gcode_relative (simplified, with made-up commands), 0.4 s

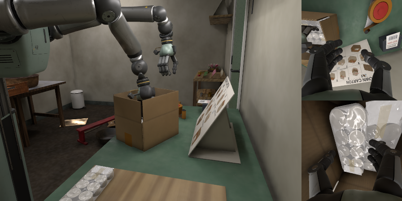R 588 -74 114, 17 -24 -96, -53 79 -29, 86, tips 0 -52 145, 23 51 147, 0 51 147, -23 51 146. L 732 103 294, 8 -10 -99, 83 56 1, 48, tips 0 34 145, 23 -32 147, 0 -32 147, -23 -32 146. Base. Camera 429 -936 427, 17 95 -26, 98 -19 -3

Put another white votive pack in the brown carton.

T1 G91 G1 X4.6 Y-6.4 Z-2.5 A0.0 B0.0 C0.0 S72.9
T1 M100 (thumb) 0.0 7.3 0.1
T1 M100 (index) 0.0 -7.9 0.1
T1 M100 (middle) 0.0 -7.9 0.0
T1 M100 (ring) 0.0 -7.9 0.0
T2 G91 G1 X0.0 Y0.0 Z0.0 A0.0 B0.0 C0.0 S48.1
